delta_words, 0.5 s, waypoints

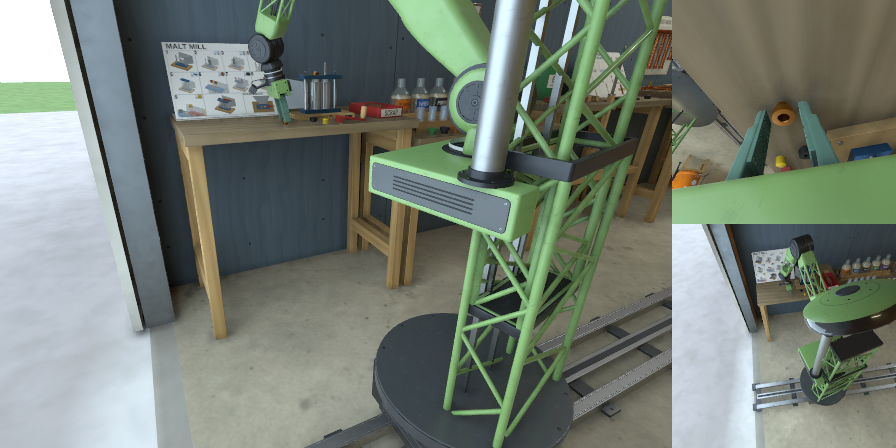R -175 206 1378, 20 97 10, -44 0 90, 37. Base. Camera 1018, 0 40 92, 100 -1 0

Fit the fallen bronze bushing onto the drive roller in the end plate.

R left 2 tipnear 6 tipleft 12 B500500500
